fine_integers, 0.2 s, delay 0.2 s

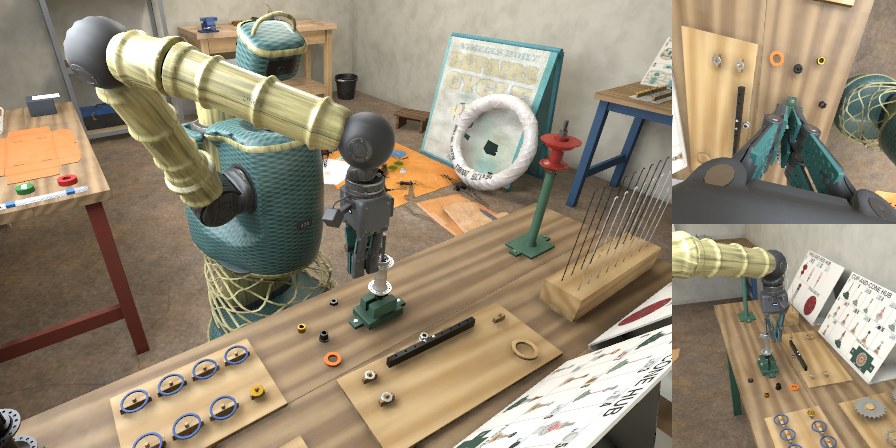R 665 -227 166, 2 0 -100, -96 28 -2, 5. Base. Camera 1081 -672 622, -63 58 -52, 67 74 0
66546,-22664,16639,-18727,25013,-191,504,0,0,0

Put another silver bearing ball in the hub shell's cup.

65417,-22758,17095,-18366,25387,-112,221,-7,5,-3
